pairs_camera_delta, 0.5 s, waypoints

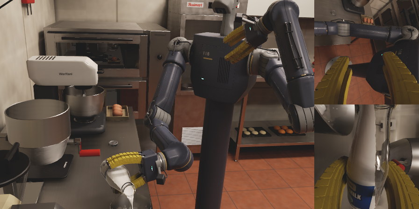R -144 226 923, -92 20 -33, -12 -96 -25, 65. L 278 -209 1139, -58 39 72, 5 -86 51, 67. Camera 620, 4 -94 -33

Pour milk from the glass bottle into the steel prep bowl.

R: position x=+0 y=-3 z=-2 rotation rx=+1.2 ry=-0.5 rz=+0.4 grip=-9 | L: position x=-67 y=-15 z=+49 rotation rx=+6.6 ry=+0.3 rz=-21.2 grip=-1
